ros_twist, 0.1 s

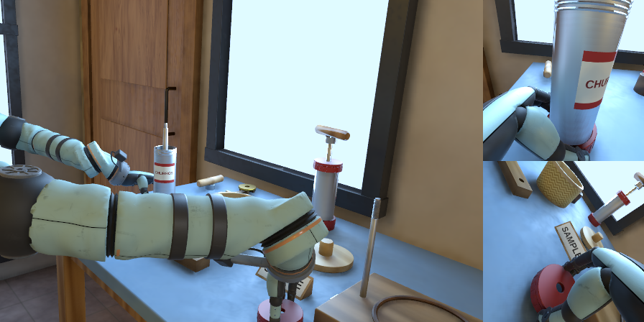R 488 -636 26, 0 0 -100, 87 50 0, 62, tips 13 5 105, 17 80 107, 3 79 105. L 626 -115 19, 26 -72 -64, -94 -34 0, 61, tips 13 -4 104, 18 -77 106, 4 -78 105. Base. Camera 58 -967 387, 68 69 -24, 72 -69 7

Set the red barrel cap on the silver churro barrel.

right_twist: {linear: {x: 0.027, y: 0.094, z: 0.124}, angular: {x: 0.01, y: 0.00, z: 0.17}}
right_gripper: {position: 0.047}
right_thumb: {thumb_x: 0.000, thumb_y: 0.000, thumb_z: 0.000}
right_index: {index_x: 0.000, index_y: 0.000, index_z: 0.000}
right_middle: {middle_x: 0.000, middle_y: 0.000, middle_z: 0.000}
left_twist: {linear: {x: 0.000, y: 0.000, z: 0.000}, angular: {x: 0.00, y: 0.00, z: 0.00}}
left_gripper: {position: 0.046}
left_thumb: {thumb_x: 0.000, thumb_y: 0.000, thumb_z: 0.000}
left_index: {index_x: 0.000, index_y: 0.000, index_z: 0.000}
left_middle: {middle_x: 0.000, middle_y: 0.000, middle_z: 0.000}
cmd_vel: {linear: {x: 0.000, y: 0.000}, angular: {z: 0.00}}
